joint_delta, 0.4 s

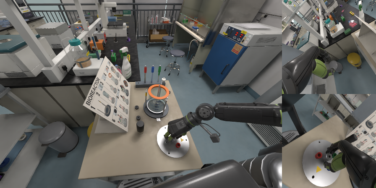R joints 91 85 -126 129 103 -39 -62, 254 -243 24, -1 0 -100, 4 100 0, 27, tips 15 26 124, 24 69 125, 6 68 125, -9 40 62, -21 39 58. L joints 94 68 -42 102 81 -109 27, 424 386 425, 0 1 -100, -100 0 0, 32, tips 15 -23 124, 21 -71 125, 4 -70 125, -12 -71 121, -27 -72 109. Torso joints 462. Base. Head -15 46. Camera 99 -20 582, 67 -18 -72, -26 -97 0

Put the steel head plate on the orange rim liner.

R500503500503497499501499t500500500i500500500m500501500r499500503l500500501 L500500500500500500500501t501500500l500500500 B500500500 E501500
